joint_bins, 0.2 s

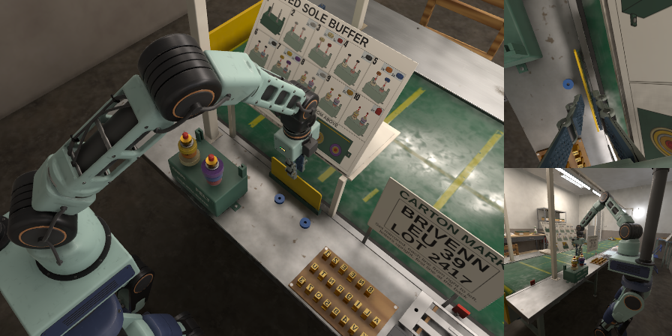R joints 32 43 22 98 -23 37 -89, 561 -136 138, 11 0 -99, 99 1 11, 18. Torso joints 397. Base. Camera 36 -508 1060, 40 41 -82, 72 -70 0

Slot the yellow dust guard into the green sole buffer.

126 132 126 127 126 125 129 33 128 128 128 128
